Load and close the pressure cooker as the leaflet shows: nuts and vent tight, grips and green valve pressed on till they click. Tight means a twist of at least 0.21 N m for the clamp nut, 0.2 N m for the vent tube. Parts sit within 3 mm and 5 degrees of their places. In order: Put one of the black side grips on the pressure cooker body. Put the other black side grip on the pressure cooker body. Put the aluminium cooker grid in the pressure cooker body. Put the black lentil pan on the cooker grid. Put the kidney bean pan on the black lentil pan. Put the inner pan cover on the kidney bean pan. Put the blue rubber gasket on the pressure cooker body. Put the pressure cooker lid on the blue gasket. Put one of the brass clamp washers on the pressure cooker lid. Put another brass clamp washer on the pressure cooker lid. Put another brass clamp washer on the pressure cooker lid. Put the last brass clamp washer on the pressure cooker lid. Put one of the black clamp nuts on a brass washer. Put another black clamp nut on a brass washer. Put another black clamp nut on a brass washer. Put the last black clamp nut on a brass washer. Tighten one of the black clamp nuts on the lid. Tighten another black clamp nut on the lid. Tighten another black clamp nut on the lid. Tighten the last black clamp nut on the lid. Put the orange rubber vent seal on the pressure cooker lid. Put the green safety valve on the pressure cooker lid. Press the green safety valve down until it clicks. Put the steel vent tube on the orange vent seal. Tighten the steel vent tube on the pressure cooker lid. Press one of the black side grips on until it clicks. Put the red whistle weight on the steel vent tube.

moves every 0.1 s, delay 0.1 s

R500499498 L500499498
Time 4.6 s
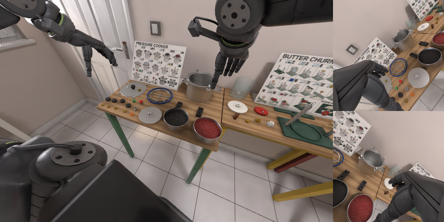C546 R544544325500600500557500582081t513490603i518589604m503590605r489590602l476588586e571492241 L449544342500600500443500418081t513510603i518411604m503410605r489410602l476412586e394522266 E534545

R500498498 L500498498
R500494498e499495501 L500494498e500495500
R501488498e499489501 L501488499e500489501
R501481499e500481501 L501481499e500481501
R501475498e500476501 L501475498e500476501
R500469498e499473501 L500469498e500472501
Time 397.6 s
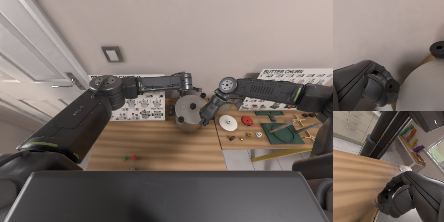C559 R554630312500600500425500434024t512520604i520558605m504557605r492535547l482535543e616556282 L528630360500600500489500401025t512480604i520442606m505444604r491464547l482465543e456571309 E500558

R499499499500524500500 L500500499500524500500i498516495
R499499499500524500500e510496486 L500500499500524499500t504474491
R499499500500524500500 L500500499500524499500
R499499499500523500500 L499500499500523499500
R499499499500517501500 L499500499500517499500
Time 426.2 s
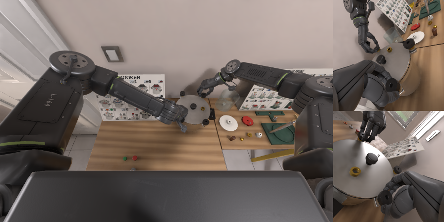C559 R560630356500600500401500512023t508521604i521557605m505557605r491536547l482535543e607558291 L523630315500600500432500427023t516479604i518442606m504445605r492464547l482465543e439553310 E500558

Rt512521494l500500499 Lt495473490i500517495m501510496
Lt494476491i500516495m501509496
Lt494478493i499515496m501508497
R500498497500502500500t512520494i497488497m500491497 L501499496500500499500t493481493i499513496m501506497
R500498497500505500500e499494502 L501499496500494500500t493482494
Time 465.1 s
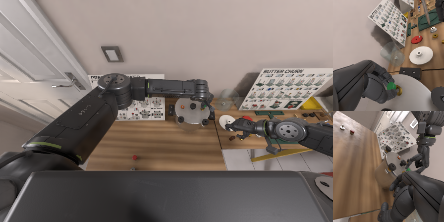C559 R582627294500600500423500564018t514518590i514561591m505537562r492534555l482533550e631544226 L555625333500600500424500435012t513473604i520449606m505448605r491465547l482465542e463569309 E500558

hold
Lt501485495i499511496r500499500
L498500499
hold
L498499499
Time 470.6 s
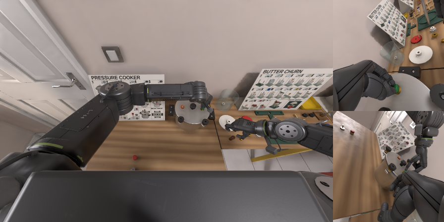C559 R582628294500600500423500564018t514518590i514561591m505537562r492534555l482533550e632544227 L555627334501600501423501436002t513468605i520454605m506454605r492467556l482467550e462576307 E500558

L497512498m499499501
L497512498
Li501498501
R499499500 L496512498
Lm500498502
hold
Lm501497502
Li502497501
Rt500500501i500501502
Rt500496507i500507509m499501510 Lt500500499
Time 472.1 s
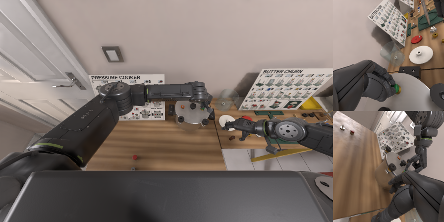C559 R582627295500600500423500564075t515494604i517587605m505575606r492534555l482533550e632544227 L555628334501600501423502436002t513468604i520454605m505454605r492467556l482467550e462576307 E500558

Rm500508499
hold
Rm500503500 Li501496501m500496502
R494503499t500502500i500499500m500498500 L498511498t500504500i501492501m500492502
R484507496t500508502i500495501m500494500r500500499l500500499 L498508499i500491501m500491502
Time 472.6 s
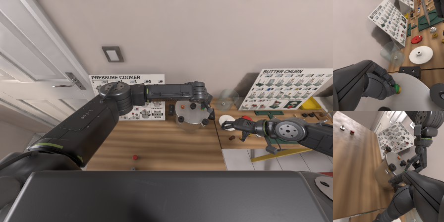C559 R582627295500600500423500564081t513490603i520589604m505589605r492534555l482533550e632544227 L555627334502600501423502436003t513468605i520453605m505453605r492467556l482467550e462576308 E500558

R470515492t500504501m500496500r500500501l500499500 L499504499t500504500i500490501m500490502
R455522487m500498500r500500501 L499500500t500504500i501488501m500489502
R443527484t500501500i500499500m500499500l500500501 L499493501i501488501m501489502
R436529482t500507501i500496501m500496500r500500499l500501500 L497485501i501492501m501490502
R433529481t500502500i500498500m500497500r500500499 L491478498i500503500m500498501
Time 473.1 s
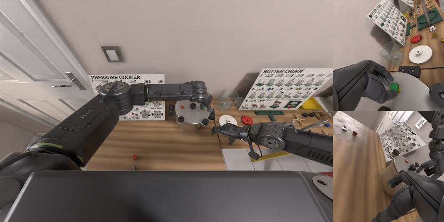C559 R568635290500600499423501564076t513496605i520584605m505584605r492534556l482533550e632549233 L555627334500600500423500436021t512474605i520441606m505442606r492467556l482467550e462576307 E500558

R432529480t500501500 L481475494i500506500m500505499
R431529480t500506500i500496500m500496500r500500499l500500499 L468476490m500506499e469487507
R431530480t500503500m500495500r500500501l500499500 L454481487500499500500
R431530481t500502499i500496500m500495500r500500501e466569540 L442487485
R432531481t500502499i500496499m500495500e459569535 L434493483m500501500
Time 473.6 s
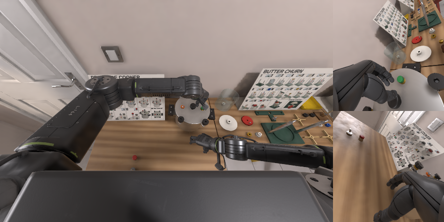C559 R541647283500600499423500564063t513502605i520578606m505578605r492534555l482533550e627571251 L544618331500600501423501436017t513475605i520446606m506445606r492467556l482467550e453571309 E500558

R435527481t500503499m500495500e455564528 L431499482499499500500
R441521482t500505500i500495500m500496500e455557520 L429504481499498501500
R442514482t500506500i500494500m500495500e453551516 L429507481
R439507481i500496500m500498500e447548515 L429509481499498501500
R434503480t500510500i500495500m500495500r500500498l501501499e439548513 L430511482499498500500
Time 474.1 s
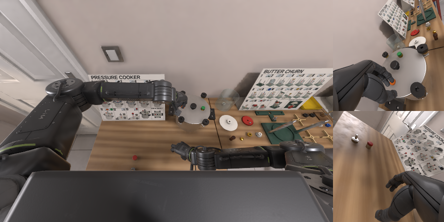C559 R517657276500600500423500564050t513508604i519571605m505571605r492534556l482532550e611596262 L518618325500600501425501434016t513475605i520446606m506446606r492467556l482467550e427571305 E500558

R429500479t500504500i500496500r499500500l501500500e432546511 L429512482499497500500
R427499478t500504500i500495500m500495500r500500501e427543507 L429514482
R426498478i500499500m500499500r500500501e424537503 L430515482499498501500
R427498478t500508499i500496500m500496499r500500499l500500499e423531498 L431516483499498501500
R427499478t500501500i500499500m500499500r500500499l500501500e422524495 L431517483
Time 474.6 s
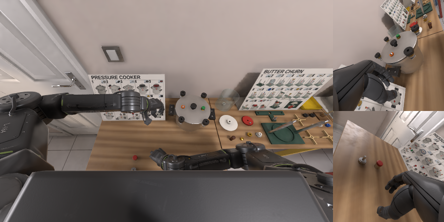C559 R489657268500600500423500564039t513514604i519566605m505566605r492534556l482532550e585614266 L491623319501600501427501432016t513475605i520446606m506446606r492467556l482467550e402570291 E500558

R430499479t500508499i500495500m500495499r500500499l500501499e426518492 L432517484500498501500
R436499480t499497500i501500500m500500501r500500501l500500501e432512490 L433517484500498500500
R448500484e446507490 L440516486
R463503488t500495501e462503492 L450514488
R479504493500501501500 L465510491
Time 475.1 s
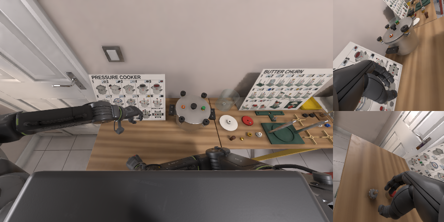C559 R464657261501600500423501564035t512516604i520563605m505564605r492534556l482533550e557622264 L464630313501600500429501430016t513475605i520446606m506446606r492467556l482467550e384565269 E500558

R491504496 L481506495
R498502498
hold
hold
hold
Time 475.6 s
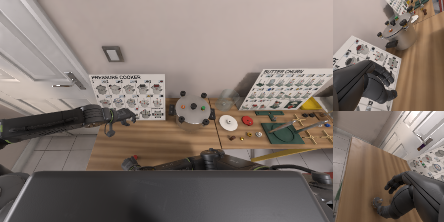C559 R459658260500600500424500565037t513515605i520564605m505564606r492534556l482533550e552622262 L457632312501600500429501430016t513475605i520446606m506446606r492467556l482467550e379562261 E500558

hold
hold
L503499499
R502500500
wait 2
R501500499
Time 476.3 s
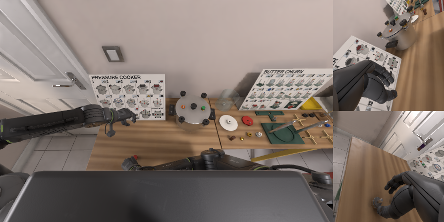C559 R460659260500600500424500565037t513515605i520564605m505564606r492534556l482533550e552622262 L457632312500600500429500430016t513475605i520446606m506446606r492467556l482467550e380562261 E500558

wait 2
R502506497501499500500
R502513496501499499500
R503519496
R502521497
R502518499
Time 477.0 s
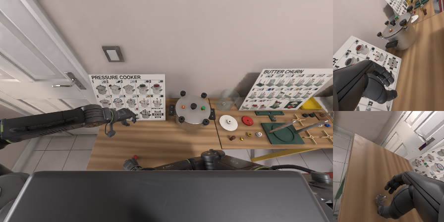C559 R460663260501600500423500564037t513515605i520564605m505564606r492534556l482533550e552622261 L458632312501600500429500430016t513475605i520446606m506446606r492467556l482467550e380562261 E500558

R501513499
hold
R501503499
hold
Rt500504500i500498500m500497500
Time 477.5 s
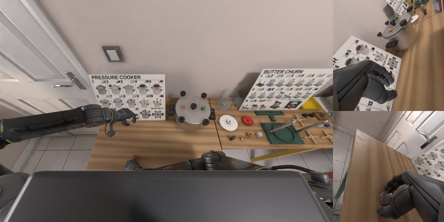C559 R460667260501600500423500564037t513515605i520564605m505564606r492534556l482533550e553623260 L458632312501600500429500430016t513475605i520446606m506446606r492467556l482467550e380562261 E500558

Rt500510500i500492500m500491500
Rt500512500i500488501m500488500
Rt500502499i499498500m500499499
Rt500506498i499498499m500497498r500500499l500500499
Rt501512496i499497498m500495497r500500497l501500498
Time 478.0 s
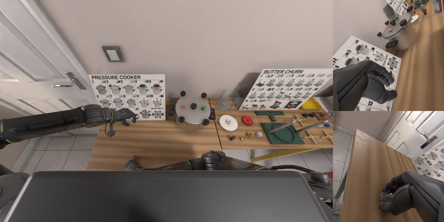C559 R460667260501600500423500564022t513522604i520557606m505556605r492534556l482533550e553623260 L458632312501600500429500430016t513475605i520446606m506446606r492467556l482467550e380562261 E500558

Rt501513497i499495499m500493498
Ri499495499l501500498
Rt501510498r500500498l501500498
Rr500500498
Ri500494498r500500498l500500498
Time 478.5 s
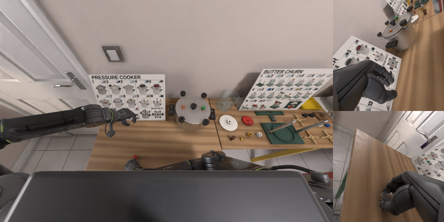C559 R460667260501600500423500564018t513525604i519556605m505555605r492534552l483533547e553623260 L458632312501600500429500430016t513475605i520446606m506446606r492467556l482467550e380562261 E500558

hold
Rt500511496r500500498l500500498
R500496500
R498489501r500500498l500501498
R493483505e491497508
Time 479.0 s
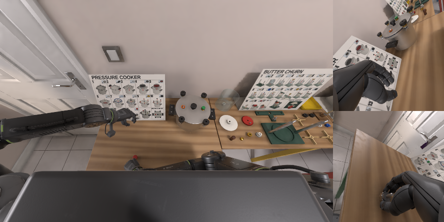C559 R460667260501600500423500564018t512525604i520555605m505555605r492533550l482533545e553623260 L458632312501600500429500430016t513475605i520446606m506446606r492467556l482467550e380562261 E500558

R486481511e485495510
R480481519t502511497i499496499r500501499l500501499e481495508
R478482527500501500500e481497500
R483481533t502512497i499495499m500494498e485499498
R492478535r500501499l500501500
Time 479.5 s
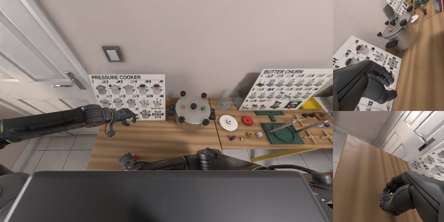C559 R454660266501600500423501564018t513525604i520556605m505555605r492534548l482534543e547621262 L458632312501600500429500430016t513475605i520446606m506446606r492467556l482467550e380562261 E500558

R504472536501501501500t501513496i499494498m500493497
R515465535501502501500i499493498
R520462529e515477548
R523466522m500493498r499501500e515453578
R523473517500501500500e514441586
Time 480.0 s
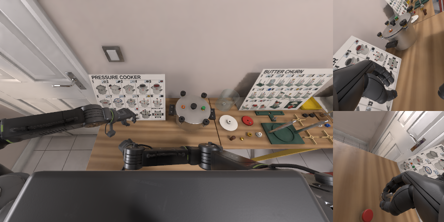C559 R456648280500600500425499566017t513526604i520556605m505555605r492535547l482535543e548619268 L458632312501600500429501430016t513475605i520446606m506446606r492467556l482467550e380562261 E500558

R525478514e513442571
R526479513499502498500e514450552
R533472515499502499500e521449544
R541465519500503499500e529442542
R549462524e539432541
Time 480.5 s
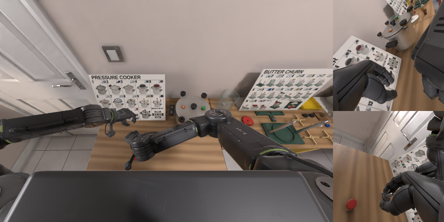C559 R466638286500600501426499567017t513526604i520556605m505555605r491536547l482535543e555599294 L458632312501600500429501430016t513475605i520446606m506446606r492467556l482467550e380562261 E500558

R554463528500503499500e544424535
R556466531499503499500e549421526
R556469534499504499500e555431513
R556473537e561444500
R555477540499503499500 L501499498
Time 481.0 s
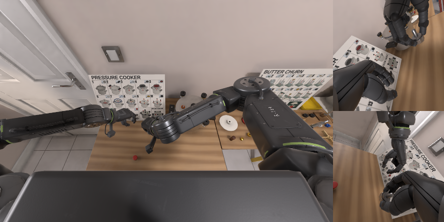C559 R487624298500600501428499570017t513526604i520556605m505555605r491536547l482535543e572571306 L457632312501600500429501430016t513475605i520446606m506446606r492467556l482467550e380562260 E500558

R555482543499503500500
R554485545500503500500e559478475
R553489547500503500500
R552493549500503500500
R551498550
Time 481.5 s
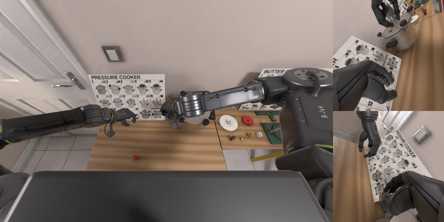C559 R508618315500600500431500572017t513526604i520556605m505555605r491536547l482535543e596558300 L457632312501600500429501430016t513475605i520446606m506446606r492467556l482467550e379562260 E500558

R550503549501503500500
R545509544
R538515537
R527519527
R518521517
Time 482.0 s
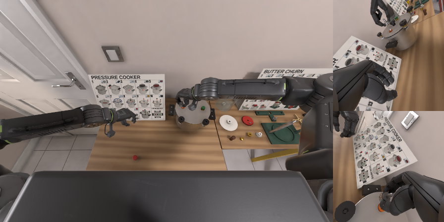C559 R525620333500600500433500574017t513526604i520556605m505555605r491536547l482535543e608555290 L457632312500600500429500430016t513475605i520446606m506446606r492467556l482467550e379562260 E500558

R510515508
R505509503
hold
hold
hold
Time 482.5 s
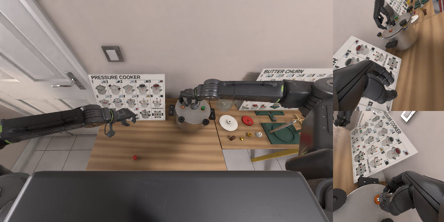C559 R529625337500600501433500574017t513526604i520556605m505555605r491536547l482535543e609557289 L457632312500600500429500430016t513475605i520446606m506446606r492467556l482467550e379562260 E500558

hold
Rt500513496i499494499m500492497
hold
R499499498
Re497496503
hold
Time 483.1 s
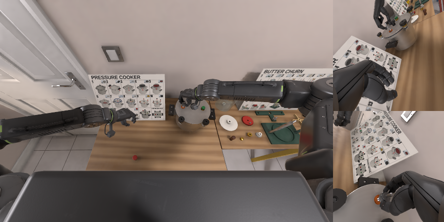C559 R529625337500600501433500574017t513526604i520556605m506555605r491536547l482535543e609557289 L457632312500600500429500430016t513475605i520446606m506446606r492467556l482467550e379562260 E500558

hold
hold
hold
R501502499499500499500
R501505500
R500507500
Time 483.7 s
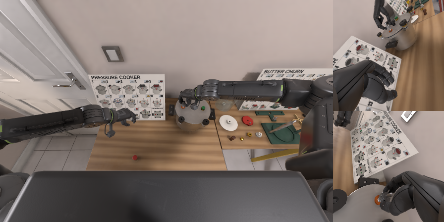C559 R529626337500600500433500574017t513526604i520556605m506555605r491536547l482535543e609556290 L457632312500600500429500430016t513475605i520446606m506446606r492467556l482467550e379562260 E500558

R500507499
R500506499
R501505499
R501504499
R501502499
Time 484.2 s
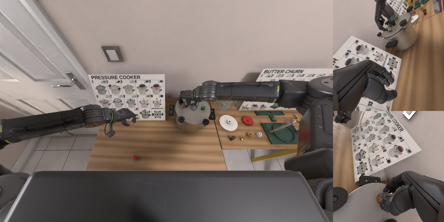C559 R529628337501600500433501574017t513525604i520556605m506555605r491536547l482535543e608558290 L457632312500600500429500430016t513475605i520446606m506446606r492467556l482467550e379562260 E500558

hold
Rt502513496
hold
hold
R501500499500501500500
R500500499500506500500
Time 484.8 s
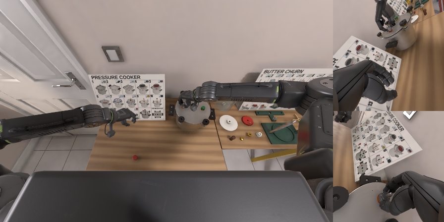C559 R529629337501600500433501574017t514525604i520556605m506554605r491536547l482535543e608558291 L457632312501600500429500430016t513475605i520446606m506446606r492467556l482467550e379562261 E500558

R500501498500525500500
R500501498500546500500
R500501498501563500500e475528514
R499500498502568500500e465518523
R499500499502552500500
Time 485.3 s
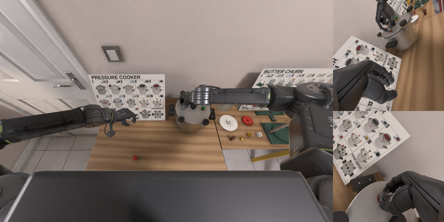C559 R529629337501600498475502597017t514525604i521556605m506554605r491536547l482535543e606564292 L457632312500600500429500430016t513475605i520446606m506446606r492467556l482467550e379562261 E500558

hold
hold
R501500499
hold
hold
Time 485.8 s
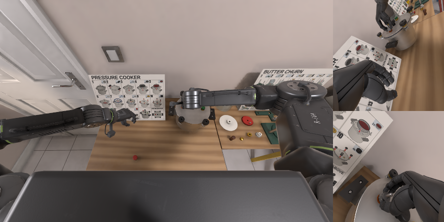C559 R528629337501600500510500599017t513525604i520555605m506554605r491536547l482535543e598566297 L457632312501600500429500430016t513475605i520446606m506446606r492467556l482467550e379562261 E500558

R500500499500499500500t501507498i499498499m500496498e500494502
R501500499500494501500t499500500i500499500m500499500e502489501
R501500500500475501500t500499500i500501500m500501500
R501500499499453501500t500499500i500502500m500502500
R501500499499436501500t500499500i500503500m500503500e528474483
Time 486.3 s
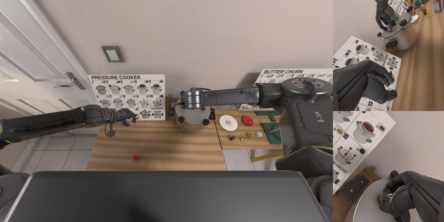C559 R529629337501600499497501600020t513523604i520556605m506555605r491536547l482535543e599564297 L457632312501600500429500430016t513475605i520446606m506446606r492467556l482467550e379562260 E500558

R501500498499429501500t500498500i500503500m500503500
R501498499500436502500t500497500i500503500m500504500
R500497499501445502500e496460505 Le500500501
R500496501501454502500
R501497503501458501500t500499500e491483507
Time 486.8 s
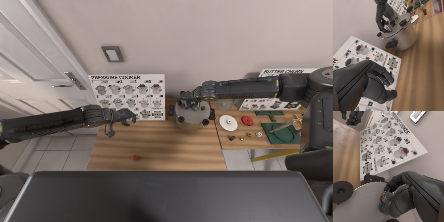C559 R528630336502600498422502562028t513520604i520560605m506561605r491536547l482535543e606552293 L457632312500600500429500430016t513475605i520446606m506446606r492467556l482467550e379562260 E500558

R501497504501457501500t500499500m500499500r500500501l500500501e499519500
R501498502500454502500t500498500r500499504l501498503e502537498
R500498499499448502500m500500501r500499503l500499503
R500499498499439503500m500501500r500499505l501498504
R498498498499432502500t500501500m500499500r500499505l500499504
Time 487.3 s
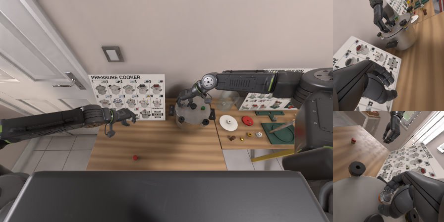C559 R529629337502600499400502505030t513518604i520561605m506560605r491535551l482534546e604555295 L457632312500600500429500430016t513475605i520446606m506446606r492467556l482467550e379562261 E500558

R498499499499427502500t500507499i499497500m500497499r500499503e452516527
R498498499499434502500t500503500m500496500r500500502l500500502e448503528
R498498499500456501500t500503500i500496500m500496500
R500498499500487500500t500502500i500496500m500496500
R501499499501523499500t500499500i500501500m499500500e516494493
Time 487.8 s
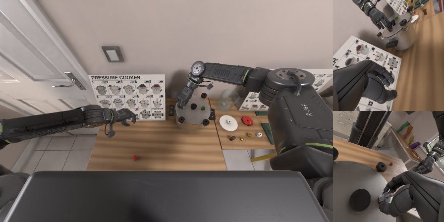C559 R528630337500600499429499430022t513522604i520557605m506556605r491534555l482533550e589561303 L457632311501600500429500430016t513475605i520446606m506446606r492467556l482467550e380562260 E500558

R503500499501550499500t500505499i500498499m500498499l501500499
R503499498501567499500t501511497i499495498m500496498r500500497l501500498e545484476
R502499498500570500500t501516496i499492499m500493498
R501498499500563501500i499493499l501500498e527470484
R500498499501554502500i499492498m499492497r500500498l500500498
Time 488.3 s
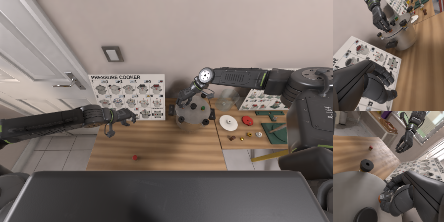C559 R529630337503600499400503491017t512526603i520556605m505555605r491534553l482533548e599556298 L457632311500600500429500430016t513475605i520446606m506446606r492467556l482467550e379562260 E500558

R500499499501548501500t502512496r500500498
R500499499501541501500r500500498l500500498e486451506
R499498497500535502500m500494498r500500498
R499498497500531502500e509508494
R499498498500531501500t501513496r500501498l500501498
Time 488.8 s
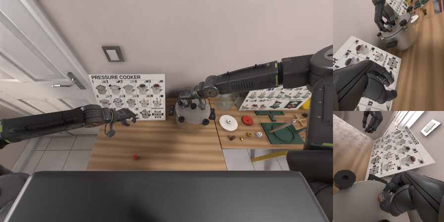C559 R529629337502600499413502550017t512525604i520555605m504554604r492534550l482533545e600540297 L457632312501600500429500430016t513475605i520446606m506446606r492467556l482467550e380562261 E500558

R501498499501533501500
R501498499501544500500
R501499499501557500500t504514496r500501498l500501499
R500498500501568500500e482532511
R500498500502572500500t503510497i499495498m500495498r500501499e468520521
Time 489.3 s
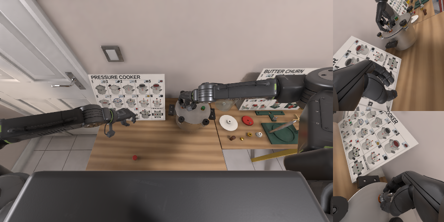C559 R528629337501600498453502588017t512525604i520555605m505554605r492535548l482535543e605553293 L457631311500600500429500430016t513475605i520446606m506446606r492467556l482467550e379562260 E500558

R500498500502554500500t501504499i500498499m500498499r500500501
R500498500502528499500t499500500i500501500m500501500l500499501
R501499500501491499500t499499500m500502500r500499501e503493499
R501499499500460499500i500503500m500503500
R502500498499438500500t501499499i500503500m500503500e526474484
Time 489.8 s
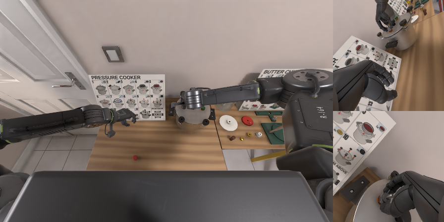C559 R528630337500600499498501600021t511522604i520556605m505555604r492535548l481534544e598559298 L457632312501600500429500430016t513475605i520446606m506446606r492467556l482467550e380562261 E500558

R502499498499430500500t500498499i500503500m500503500
R502498499500441501500
R501497500501458502500t500498500m500502500r500500502l501500501
R501497501501473502500t501498501i500501501r500498503l500500503e492473504
R500498500500479501500i500501501m501502501r500499505
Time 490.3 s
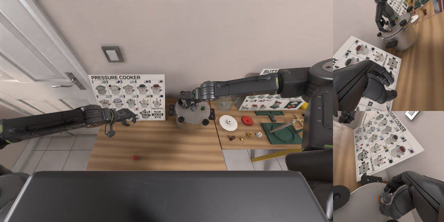C559 R528630337501600499428501570027t511520603i520559605m505559604r492534550l482534545e604548295 L457632312500600500429500430016t513475605i520446606m506446606r492467556l482467550e379562261 E500558

R500499499500482501500t501499501
R500499498499482500500i500501500r500501503l500500501e474466512
R501500499500483500500r500501502l501499503
R500499500501483500500
R500499502501479500500r500500501
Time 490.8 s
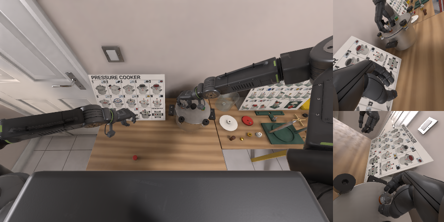C559 R528630337500600499413501549030t512518604i520561605m506561605r492534555l482533549e596536298 L457632312500600500429500430016t513475605i520446606m506446606r492467556l482467550e379562261 E500558

R500499500500468500500e533566486 Le500500501
R503499498499456500500
R505499498499445501500
R504499498499436502500t500501500i500499500m500499500
R500499498499429503500t501504499i500498499m500498499
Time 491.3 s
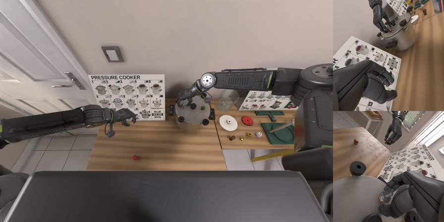C559 R528630337502600499400502500030t512518605i520561605m506561605r492534555l482533550e602553296 L457632312500600500429500430016t513475605i520446606m506446606r492467556l482467550e379562261 E500558

R498499498499426502500t501509498i499495499m500496499r500500498l500500499e451519526
R498499498499440502500t500504500i500495500m500495500r499500500l500500501
Rt500502500i500499500m500498500r499500500l500500501e468499516
R500499499500499500500t500506499i500498500m500497499r500500499l500500499
R501499499501532499500t501513496i499495498m499495497r500500497l501500498
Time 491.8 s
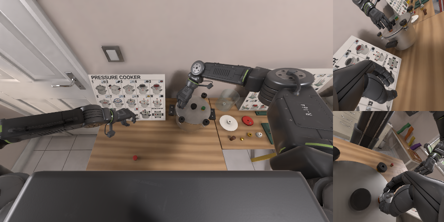C559 R529629337500600499430499429021t513523604i520557605m506556605r491534555l482533550e589561303 L457632311501600500429500430016t513475605i520446606m506446606r492467556l482467550e380562260 E500558

R502500499501557499500t501513496e540489480
R502499498501569499500t501514496i499493498m500494498r500500498l501500498
R501498499501568500500r500500498l501500498
R500498499501560501500t502512497m500494499r500500498e523469487
R499499499501552501500r500500498l500500498
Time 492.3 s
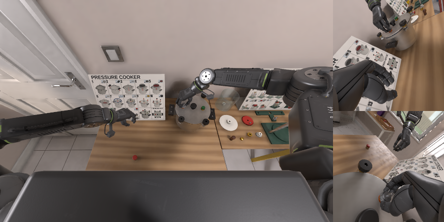C559 R529629337502600499400502496017t512526603i520556604m505555604r491534552l483533547e600556297 L457632312500600500429500430016t513475605i520446606m506446606r492467556l482467550e379562261 E500558

R500499499501546501500r500500498l500500498
R500499498500539501500e487458506
R500498497499534502500t501513496r500501498l500501498
R499499497499531502500e515519491
R500499499500531501500
